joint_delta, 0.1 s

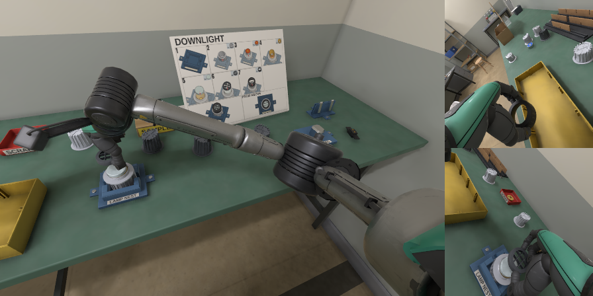R joints 71 15 -62 101 -141 84 -138, 516 78 949, 3 1 -100, 89 46 3, 28, tips 16 17 107, 16 77 107, 6 45 64, -10 42 57, -22 41 52. L joints 141 56 -132 111 84 -105 136, 459 351 1003, 0 0 -100, 4 -100 0, 50, tips 15 -13 124, 24 -78 126, 6 -79 125, -10 -43 56, -22 -42 51. Torso joints 230. Base. Camera 143 -31 1285, 67 -29 -69, -36 -93 5

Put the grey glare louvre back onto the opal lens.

R488509492506491488504485t500504499i501496499m500500500r500500500l500500500 L500500500500500500500485t503466492i499516498m500517495r500501500l501501501 B500500500
